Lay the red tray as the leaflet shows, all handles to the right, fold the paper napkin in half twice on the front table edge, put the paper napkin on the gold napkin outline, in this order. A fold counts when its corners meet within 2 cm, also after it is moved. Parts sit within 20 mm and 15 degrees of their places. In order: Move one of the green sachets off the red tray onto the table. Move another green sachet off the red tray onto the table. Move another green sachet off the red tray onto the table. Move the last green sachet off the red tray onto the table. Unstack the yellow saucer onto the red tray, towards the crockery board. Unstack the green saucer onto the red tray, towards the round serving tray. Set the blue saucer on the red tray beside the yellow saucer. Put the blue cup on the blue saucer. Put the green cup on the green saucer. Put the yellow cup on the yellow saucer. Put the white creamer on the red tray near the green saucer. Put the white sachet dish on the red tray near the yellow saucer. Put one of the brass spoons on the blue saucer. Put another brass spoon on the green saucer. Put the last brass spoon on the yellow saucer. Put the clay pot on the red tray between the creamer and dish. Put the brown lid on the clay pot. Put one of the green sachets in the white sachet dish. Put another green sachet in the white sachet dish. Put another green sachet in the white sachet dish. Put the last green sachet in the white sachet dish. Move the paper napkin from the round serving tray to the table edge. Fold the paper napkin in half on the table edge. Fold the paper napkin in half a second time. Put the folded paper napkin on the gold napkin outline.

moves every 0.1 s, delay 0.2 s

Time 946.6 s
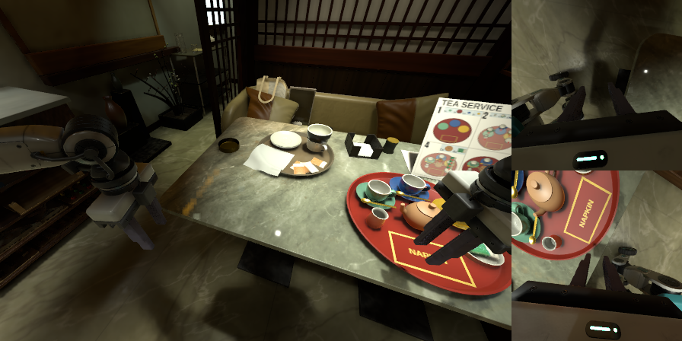C541 R590597298500600500495500400030e637537236 L438605312500600500505500600056e378527273

B500500448
B500500453
B500500459
R499500501 B500500465
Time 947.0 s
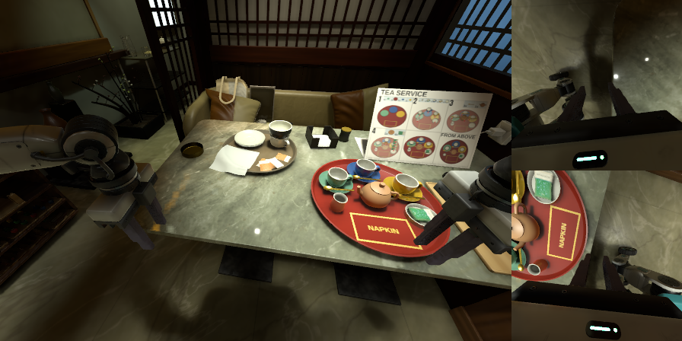C541 R590597298500600500495500400030e637537237 L438605312500600500505500600056e378527272

B500500471
L499500499 B500500477
B500500483
B500500490
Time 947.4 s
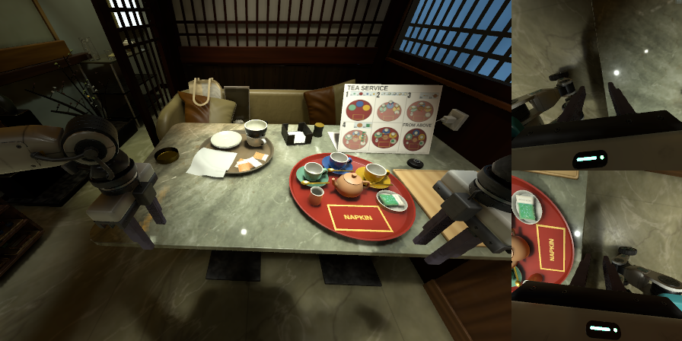C541 R590597298500600500495500400030e637537239 L438605312500600500505500600056e377527270

L499500500500499500500
hold
L500500500
hold
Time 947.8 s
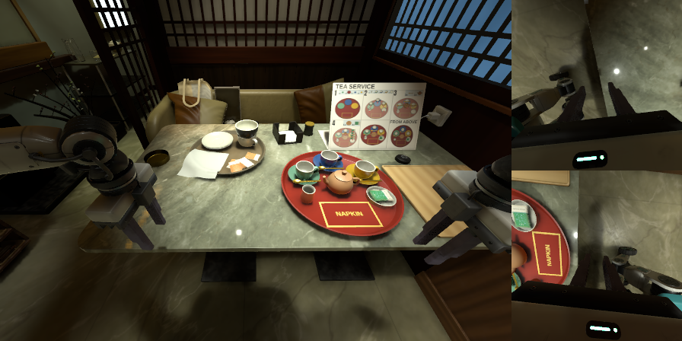C541 R590597298500600500495500400030e637537240 L437605312500600500505500600056e377527269

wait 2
L501500500
L504501499499499498500
L510502497499497495500
L516502496498495492500
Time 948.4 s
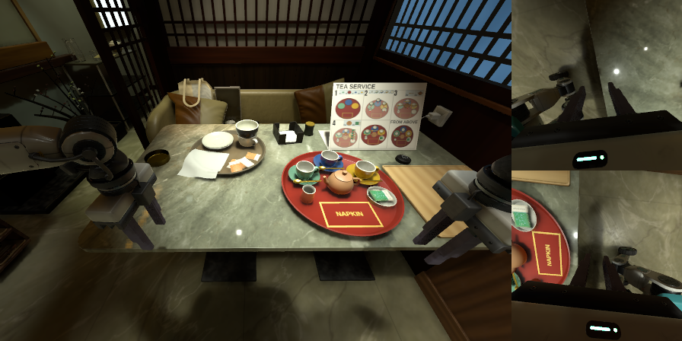C541 R590597298500600500495500400030e637537240 L438605312500600500504500600056e377528269

L522501495497493489500e500500499
L529500495496490486500e499499498
L535498494495488483500e497504497
L540495495493485481500e497507498
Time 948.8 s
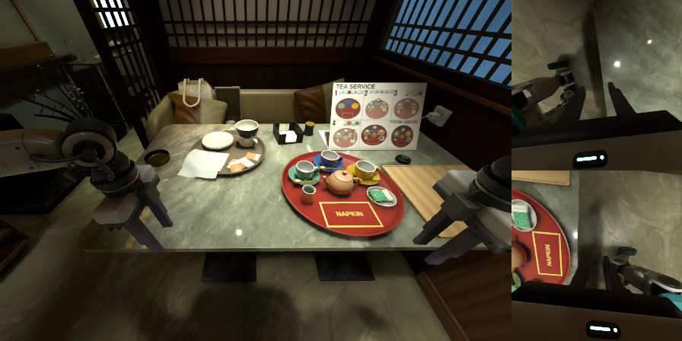C541 R590597298500600500495500400030e637537240 L446605310514599496496504600056e376528269

L544490498492482478500e499504498
L546485501490479476500e497505496
L546478507488476475500e495508495
L544473514487473473500e496507495
